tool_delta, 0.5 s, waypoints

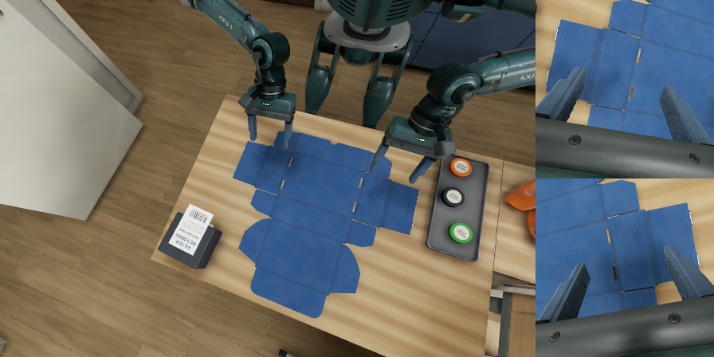R -58 578 300, -10 87 -49, -94 8 32, 80. L 231 577 200, -23 87 -44, -94 -8 33, 80. Base. Camera 1583, -10 94 32, 99 11 0

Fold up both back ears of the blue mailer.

R557507626500468500500 L559490629500469501500 B500500500
